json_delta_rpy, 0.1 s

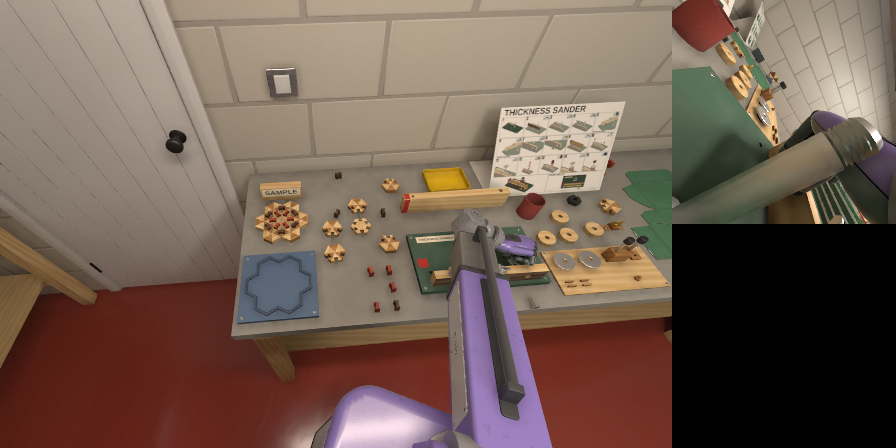R 629 -165 47, -20 -53 -82, 33 -83 45, 0, tips 15 35 122, 16 64 122, 7 33 73, -8 29 66, -17 31 58. Base. Camera 26 196 831, 57 20 -80, 33 -94 0

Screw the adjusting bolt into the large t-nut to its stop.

{"arm": {"position": {"x": 0.0, "y": -0.6, "z": -0.4}, "rotation": {"roll": 3.7, "pitch": 1.6, "yaw": 0.0}, "thumb": {"thumb_x": -0.5, "thumb_y": -2.1, "thumb_z": 0.6}}}
